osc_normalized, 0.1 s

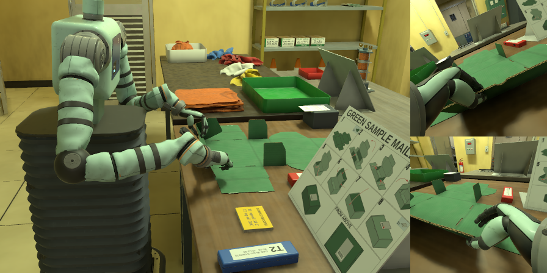R 407 -223 44, -3 71 -71, 100 4 0, 35, tips 13 15 104, 18 63 105, 4 63 105. L 376 16 56, 22 -40 -89, -97 -13 -19, 0, tips 12 -31 103, 17 -40 104, 6 -43 103. Base. Camera 297 -1348 564, 6 93 -35, 100 -7 0

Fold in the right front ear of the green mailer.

[0.091, 0.044, 0.043, 0.000, 0.000, 0.000, 0.14, 0.000, 0.000, 0.000, 0.000, 0.000, 0.000, 0.000, 0.000, 0.000, 0.000, 0.000, 0.000, 0.000, 0.000, 0.000, 1.00, 0.000, 0.000, 0.000, 0.000, 0.000, 0.000, 0.000, 0.000, 0.000, 0.000, 0.000, 0.000]
